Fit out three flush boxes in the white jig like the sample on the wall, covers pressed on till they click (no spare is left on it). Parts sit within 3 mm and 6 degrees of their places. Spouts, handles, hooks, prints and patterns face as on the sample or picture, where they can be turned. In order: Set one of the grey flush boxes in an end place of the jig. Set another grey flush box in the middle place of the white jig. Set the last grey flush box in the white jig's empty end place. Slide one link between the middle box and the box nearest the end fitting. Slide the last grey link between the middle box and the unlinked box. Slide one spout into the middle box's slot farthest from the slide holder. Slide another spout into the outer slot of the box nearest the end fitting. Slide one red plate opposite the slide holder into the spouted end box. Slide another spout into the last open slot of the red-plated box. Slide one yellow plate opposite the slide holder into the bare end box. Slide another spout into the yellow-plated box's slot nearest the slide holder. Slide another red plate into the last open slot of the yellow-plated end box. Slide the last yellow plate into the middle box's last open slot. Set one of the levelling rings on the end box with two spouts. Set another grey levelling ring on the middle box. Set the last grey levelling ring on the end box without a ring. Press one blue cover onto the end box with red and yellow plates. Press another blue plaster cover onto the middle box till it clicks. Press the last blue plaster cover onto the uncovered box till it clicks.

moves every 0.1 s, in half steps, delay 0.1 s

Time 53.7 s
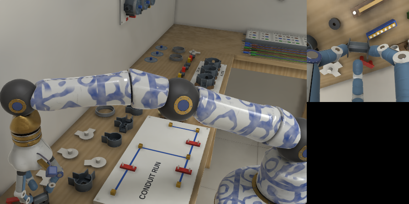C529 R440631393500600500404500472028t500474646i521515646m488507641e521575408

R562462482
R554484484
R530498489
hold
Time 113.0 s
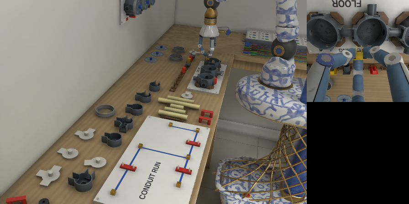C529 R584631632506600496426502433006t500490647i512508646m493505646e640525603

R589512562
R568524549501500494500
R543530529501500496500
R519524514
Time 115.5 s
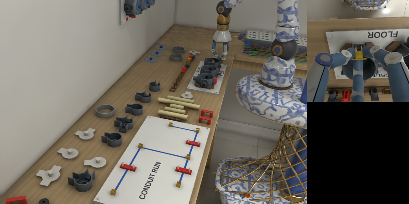C529 R597641642508600496424504435009t500488647i515508647m493505646e641525607

Rt500498500i502501500m498501500
R500500500t500494500i504502500m494503500
R500490500t500494499m494503500
R500480500t500496499i502501500m494503501
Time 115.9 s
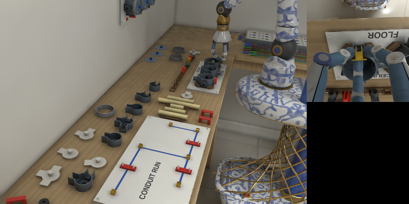C529 R597641642508600496424504435016t500484647i517510647m489507645e641525606

R500474500i499499500
R498476500i498498500
R500484500
Rt500501500
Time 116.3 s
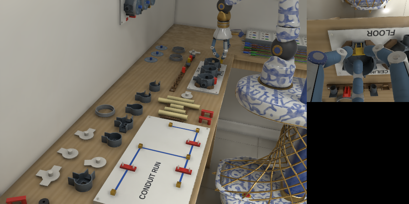C529 R597636641508600496424504435021t500481646i517509647m485509646e643525604

Ri499500500
hold
R500500500500500502500t500502500i497499500m502499500
R498500500501498506500t500504500i495498500m504498500
R498498500504496509500i495497500
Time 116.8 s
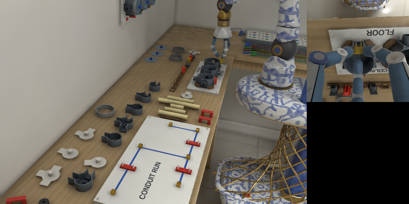C529 R597636642507600496424503435018t500483646i515509647m485509646e644525603

R498498500505496511500t500504500i495497499m504497500
R498498498504496509500t500504500i495497499m504497500
R498500500503496505500t500504500i495497500m504497500
R498500500t500504500m504498500
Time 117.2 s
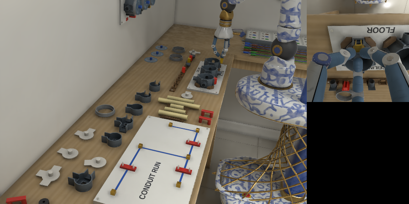C529 R596636642500600499426500433006t500488646i509505646m490506647e646524601

Rt500504500i496498500m505498500
R500502500t500504501i496498500m505498500
R500512500t500504500
R500524498t500502499i496498498m504498498
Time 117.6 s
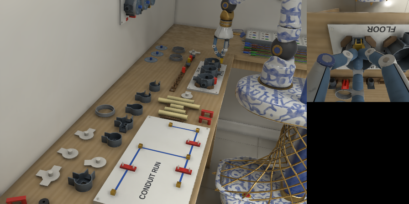C529 R596636642500600500426500432000t500492647i507504648m493504648e646524601

R500532498t500507496i490494494m511494494
R500536500t500513493i483490489m518489488
R500536500t500518490i478487484m523487483
R500532500
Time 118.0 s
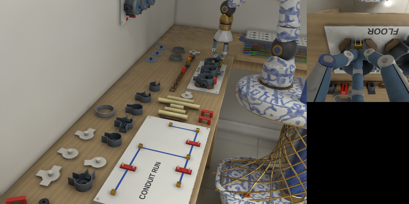C529 R596642641500600500426500432000t500494646i505503646m494503647e643525604

R500528500
Rt500516491
R498526500
hold
R500524500i480488486m522488484
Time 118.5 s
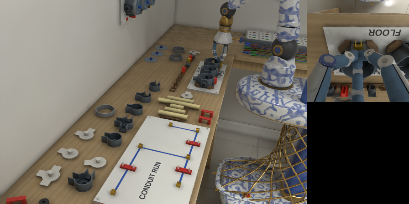C529 R596642642500600500426500433000t500494646i504503646m494503647e643525605

R500512500t500508495i488492491m514492489
R500498500t500494499i503501498m499501496
R500488498t500485501i514507501m488507499
R500480498t500485501i514508501m487508500
R500484500
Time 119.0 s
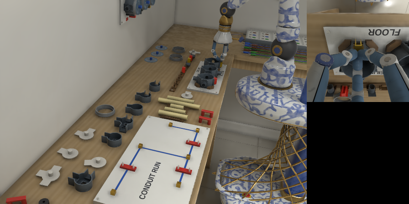C529 R596641641500600500426500432010t500485646i510506645m489506645e644525603

hold
hold
hold
R476482501
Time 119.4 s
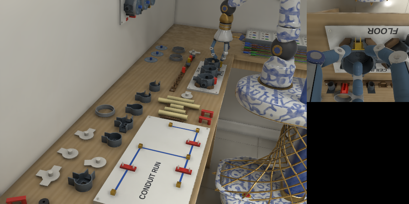C529 R596639641500600500426500432029t500478647i519511647m480511646e645524603

R449466503
R423472503
R405486505
R395496505
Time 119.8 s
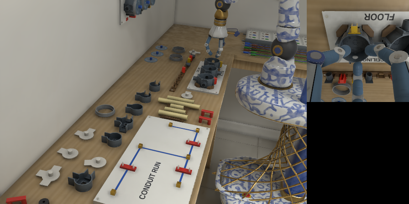C529 R584634642500600500426500432029t500478647i519511647m480511646e639526607

R393500507e440524552
R395506505
R403516505
R429532503
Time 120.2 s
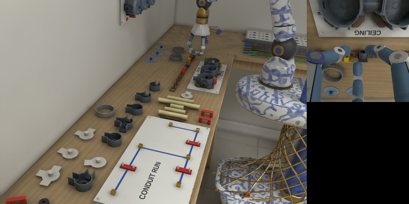C529 R562635643501600499426500432029t500478647i519511647m480511646e625532617

R457540501
R482528502
hold
hold
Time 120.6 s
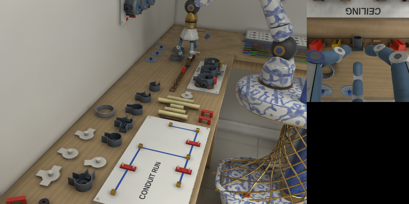C529 R553641643500600499426500432029t500478647i519511647m480511646e619536620

R502500500
R502504500t500503500i498498500m502499500
R502522502t500505500i496497500m504498500
R502540502502500500500t500505500i496497500
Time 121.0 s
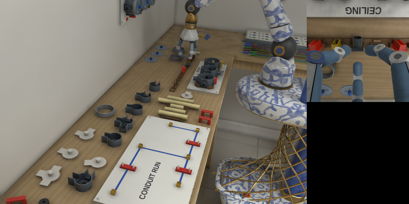C529 R554642643500600500426499432027t500479647i519511647m481511646e618536621

R500532502t500505500i495497500m504498500
Rt500505500i495497500m504498500
Rt500505500i495497500m504498500
Rt500505500i495497500m504498500
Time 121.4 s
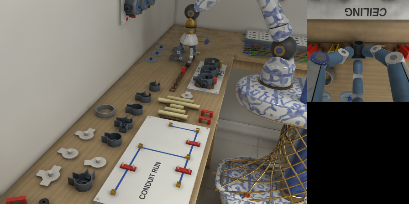C529 R554647643500600500426500432013t500486647i512507647m486508646e617537621

Rt500505500i495497500m504498500
Rt500505500i495497500m504498500
Rt500505500i499500499m504497500
Rm504497500
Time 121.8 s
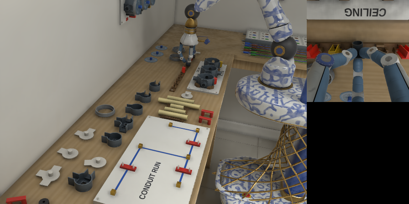C529 R554647643500600500426500432005t500491647i510505648m490506647e617537621

R500502500t500502499i496498498m501499499
Rt500507496i489493495m508495495
R500496500i488493494m509495494
R500470500t500506497i490494495m507496496
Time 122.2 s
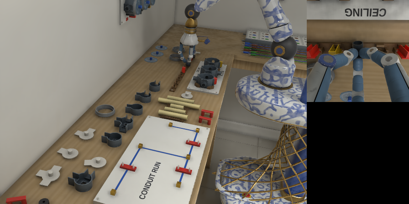C529 R554646643500600500426500432001t500493646i507504647m491505646e617537621

R500442502500504500500t500505497m508496495
R504426501500518502500i491495495m509495495
R509432502500538502500t500507496i490495494
R517456502500562502500t500508496i489494494m510494494
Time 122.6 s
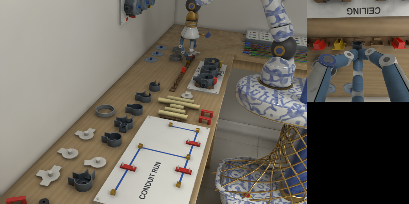C529 R555635643499600501420500439000t500493646i507503646m491505646e623533617

R521480504498584502500i488493493m511494493
R523494503498596502500t500509495i487493492m512493492
R525500503498598502500t500510494i486492491m514493492
R525500503498598502500t500511494i485492490m514492491
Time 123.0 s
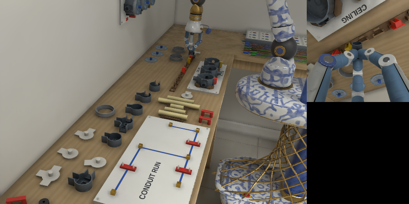C529 R559630644498600501400498496000t500493646i506503646m491505646e626530612

R526500505498598502500t500512493i484491489m515492490
R526500505498598502500i483491489m516491490
R525500503497598503500t500513493i482490488m517490489
R525500503497598503500t500514492i481490487m518490488
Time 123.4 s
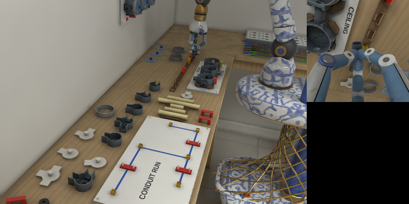C529 R564631645496600501422497562000t500494646i506503646m491505646e629528609

R526500505497600503500t500515491i481489486m519489487
R526500505497600503500i480489485m520489486
R525498503497600503500
R525498503497598505500
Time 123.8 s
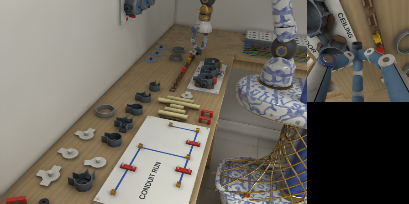C529 R569631645495600501483498598000t500494646i506503646m492505646e632527607

R525500503497598505500t500515491
R526502505495596503500
R521506504495592503500
R519516504497578503500
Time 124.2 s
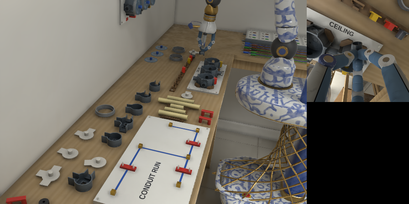C529 R575631646493600502551502586000t500494646i506503646m492505646e636526605

R515524501497558503500
R508520500498532500500
hold
R500500500500502500500
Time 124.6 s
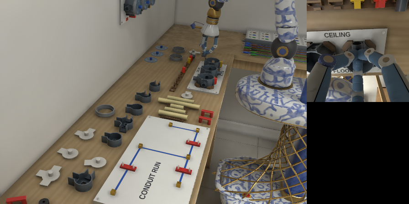C529 R577635647493600502578504563000t500494646i506503646m492505646e635526605

hold
R500500502
R503502503500496502500
R503504505500494502500
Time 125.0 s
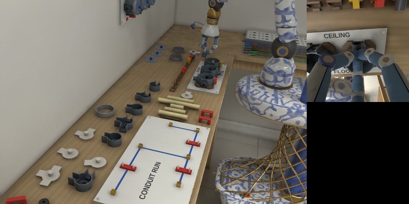C529 R577635647492600502578504563000t500494646i506503646m492505646e635526605

R501506504
R500510500500498500500
R500512500
R502514500
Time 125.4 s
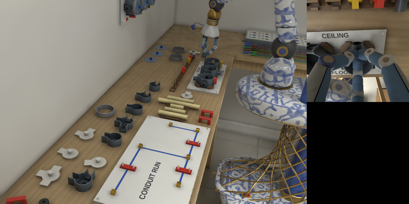C529 R577637647492600502576505565000t500494646i506503646m492505646e634526605

R502518500
R502520500i480489485
hold
hold
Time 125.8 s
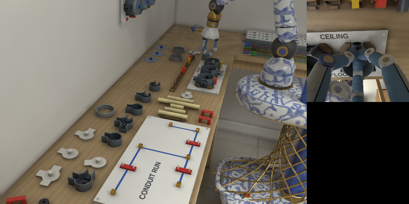C529 R577639647491600502576505565000t500494646i506503646m492504646e633527606

hold
R500506500t500512493i484491489m515492490
Rt500504498i494497497m505497497
Rt500499500i501500500m499500500
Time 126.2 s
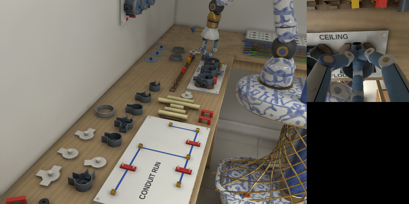C529 R577639647491600502576505565000t500494646i506503646m491505646e633527606

Rt500499500i501501500m499501500
Rt500498500i501501500m499501500
R502502500t500498500i501501500m498501500
R502488500t500493500i505503500m495503500
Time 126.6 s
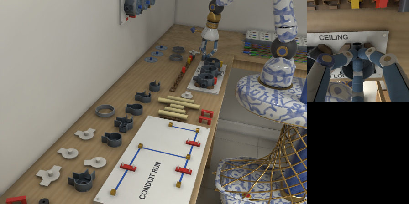C529 R577640647492600502576505565004t500491646i508504646m489506646e633527606

R502474500t500489500i509506500m492505500
R500478500t500491500m494504500
Rt500496500i505503500m498502500
R498498500m500500501
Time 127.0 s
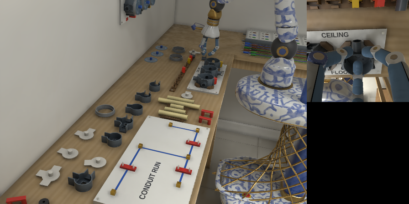C529 R578636647492600502576505565022t500481646i516509646m483510646e635526605

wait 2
R500500500
R502500500500498498500t500504501i496498501m505497500
R503500497499496494500
R505498497498496492500t500504500i496498500m505497500
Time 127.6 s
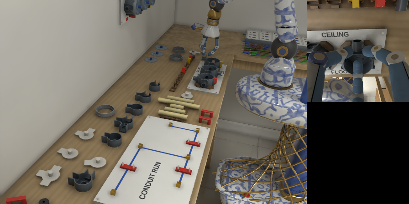C529 R578636647493600502575504566016t500484647i514508647m486508647e634526605

R505498497496496491500t500506500i495497500m505497500
R503500497496496493500t500506500i495497500m505497500
Rt500505500i495497500m505497500
Rt500506500i494497500m505497500
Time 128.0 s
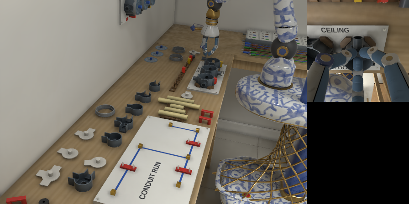C529 R579636647498600500574502568004t500491647i509505647m492505647e633527606

Rt500505499i494497499m505497499
R502506500t500505497i493496496m506496496
R502518500t500505497i493496496m507496496
R500528498t500508496i491495494m510494494
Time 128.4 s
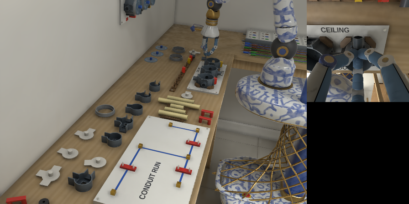C529 R579638646498600500574502568000t500493647i506503647m494504647e632527606

R500534498t500514494i484491490m517491490
R500534498t500518490i479488485m522487484
R500534500
R502528500
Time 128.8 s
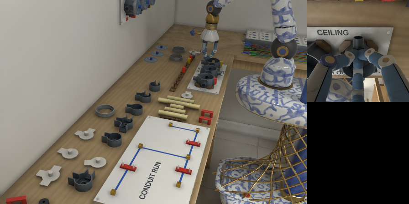C529 R579642646498600500574502568000t500495646i505504646m494504647e630528608

R502526500500500498500
hold
hold
R502510500t500515491m521487484
